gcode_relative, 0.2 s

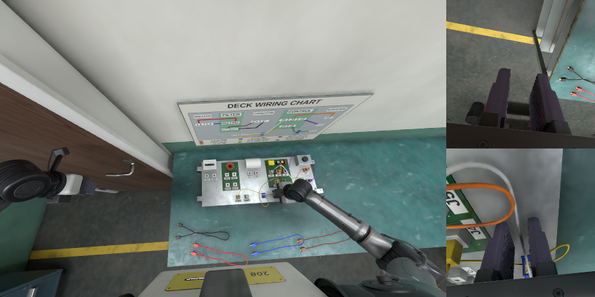R 258 -289 39, 0 22 -97, -100 -1 0, 18. L 300 450 337, 0 0 -100, 0 -100 0, 24. Base. Head -4 69. Camera 216 -4 851, 36 -2 -93, -6 -100 0

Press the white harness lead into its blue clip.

T1 G91 G1 X0.0 Y0.0 Z0.0 A0.0 B0.0 C0.0 S1.9
